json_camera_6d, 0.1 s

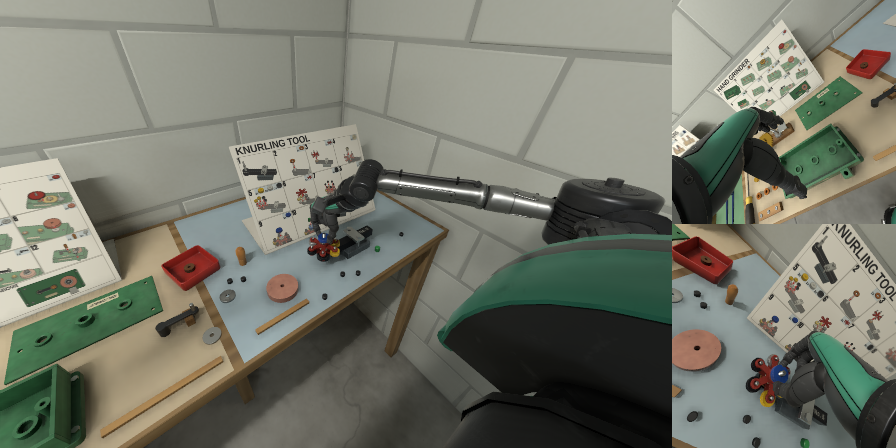R -31 29 649, -4 79 61, -68 -47 57, 12, tips 13 27 124, 16 64 125, 7 45 63, -10 42 56, -22 42 51. L -469 149 207, -4 79 61, 61 50 -61, 96, tips 15 12 123, 21 -106 124, 4 -106 125, -13 -107 122, -28 -104 102. Base. Head -38 34. Camera 1367, 4 -79 -61
{"right": {"position": [-0.031, 0.029, 0.649], "rotation": [-0.735, 0.388, -0.557, -0.677, -0.467, 0.568], "gripper": 0.012, "thumb": [0.013, 0.027, 0.124], "index": [0.016, 0.064, 0.125], "middle": [0.007, 0.045, 0.063], "ring": [-0.010, 0.042, 0.056], "little": [-0.022, 0.042, 0.051]}, "left": {"position": [-0.469, 0.149, 0.207], "rotation": [0.791, -0.344, 0.505, 0.610, 0.503, -0.613], "gripper": 0.096, "thumb": [0.015, 0.012, 0.123], "index": [0.021, -0.106, 0.124], "middle": [0.004, -0.106, 0.125], "ring": [-0.013, -0.107, 0.122], "little": [-0.028, -0.104, 0.102]}, "base": [0.000, 0.000, 0.000], "head": [-0.657, 0.598]}

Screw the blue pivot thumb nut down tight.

{"right": {"position": [-0.030, 0.029, 0.649], "rotation": [-0.832, 0.309, -0.461, -0.554, -0.522, 0.649], "gripper": 0.000, "thumb": [0.021, 0.066, 0.106], "index": [0.023, 0.023, 0.103], "middle": [0.007, 0.045, 0.062], "ring": [-0.010, 0.043, 0.056], "little": [-0.021, 0.041, 0.052]}, "left": {"position": [-0.468, 0.149, 0.207], "rotation": [0.791, -0.344, 0.505, 0.610, 0.503, -0.612], "gripper": 0.096, "thumb": [0.015, 0.012, 0.123], "index": [0.021, -0.106, 0.124], "middle": [0.004, -0.106, 0.125], "ring": [-0.013, -0.107, 0.122], "little": [-0.028, -0.104, 0.102]}, "base": [0.000, 0.000, 0.000], "head": [-0.654, 0.597]}
